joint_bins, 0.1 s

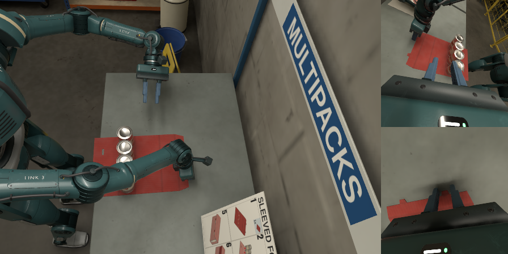R joints 72 -2 -103 30 -98 55 36, 641 -62 834, 27 1 -96, 3 -100 0, 27. L joints 52 46 -51 83 -64 76 -60, 496 148 1022, -8 -82 -56, -98 -3 18, 32. Torso joints 473. Base. Camera 513 -471 1878, 12 50 -86, 99 -8 9

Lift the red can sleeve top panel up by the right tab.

128 129 128 129 128 128 128 54 128 128 128 128 128 128 128 73 128 128 128 128
